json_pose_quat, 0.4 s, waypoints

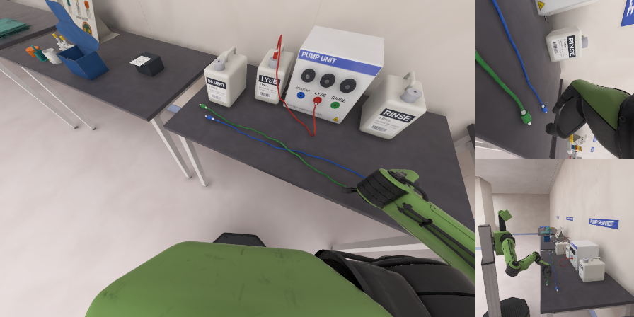R 315 -481 77, -29 -66 -69, 86 -50 12, 14, tips 15 27 125, 15 67 126, 7 44 74, -10 40 66. Base. Head 4 58. Camera 119 5 548, 53 4 -85, 7 -100 0
{"arm": {"position": [0.315, -0.481, 0.077], "rotation": [0.242, 0.807, 0.439, -0.312], "gripper": 0.014, "thumb": [0.015, 0.027, 0.125], "index": [0.015, 0.067, 0.126], "middle": [0.007, 0.044, 0.074], "ring": [-0.010, 0.040, 0.066]}, "base": [0.000, 0.000, 0.000], "head": [0.071, 1.010]}

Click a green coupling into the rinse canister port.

{"arm": {"position": [0.307, -0.480, 0.067], "rotation": [0.229, 0.815, 0.429, -0.314], "middle": [0.007, 0.044, 0.073]}}
